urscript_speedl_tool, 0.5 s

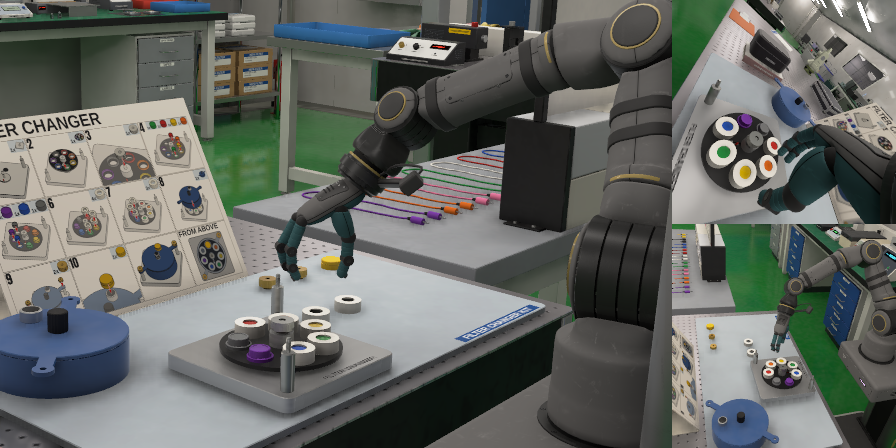R -5 412 1324, 0 100 0, -98 0 -19, 46, tips 13 10 104, 20 68 105, 5 68 105. Base. Camera 537, 1 26 97, 100 -4 0

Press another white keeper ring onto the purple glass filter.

speedl(in_tool([-0.187, -0.086, 0.061, -0.01, 0.00, -0.16]), a=5)
rq_move(110)
set_thumb([0.000, 0.000, 0.000])
set_index([0.000, 0.000, 0.000])
set_middle([0.000, 0.000, 0.000])
set_base([0.000, 0.000, 0.000])
